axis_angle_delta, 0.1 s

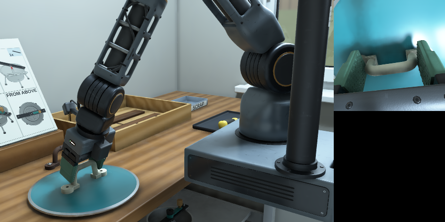R 365 326 55, 41 -1 -91, -1 -100 1, 71. Base. Camera -207 797 368, 56 -79 -25, -81 -58 -1

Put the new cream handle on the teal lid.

position: 0.0 0.0 -0.1; rotation: -0.05 0.18 -0.98 0.1; gripper: 8.4
base: 0.0 0.0 0.0
